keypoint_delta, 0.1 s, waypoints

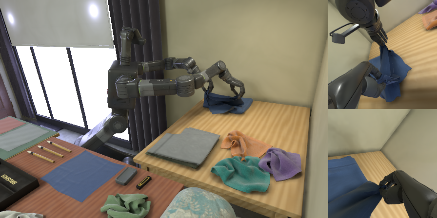R 423 517 1325, 8 100 -1, 98 -8 -16, 0, tips 16 54 118, 24 62 126, 3 56 123, -13 54 122, -27 55 109. L 251 516 1437, 6 100 -1, -97 6 25, 1, tips 13 -44 122, 16 -60 125, 5 -60 125, -13 -56 122, -27 -57 109. Base. Camera 1413, -3 40 92, 100 7 0

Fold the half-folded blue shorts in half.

R519517541507499499507498499t505524484i495474488m501492496r500500500l500500500 L518518541515499498506498501t508468480i504523490m500511495r500501500l500500500 B500500500
